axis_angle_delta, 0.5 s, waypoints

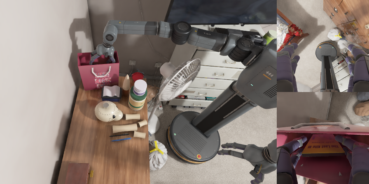R 580 -881 1097, 20 -16 -97, -81 53 -25, 87, tips 22 -59 177, 22 47 176, -22 75 176, -22 -74 176. L 554 104 1243, 0 0 -100, 0 -100 0, 151, tips 22 88 176, 22 -88 176, -22 -88 176, -22 88 176. Camera 1039 -210 1996, -45 -30 -84, -70 70 12

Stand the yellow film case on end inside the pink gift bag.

right position: 0.0 0.1 -4.0; rotation: 0.85 0.53 0.02 0.8; gripper: 8.6; thumb: 0.0 0.0 0.0; index: 0.0 0.0 0.0; middle: 0.0 -1.4 0.2; ring: 0.0 1.3 0.3
left position: 0.0 0.0 0.0
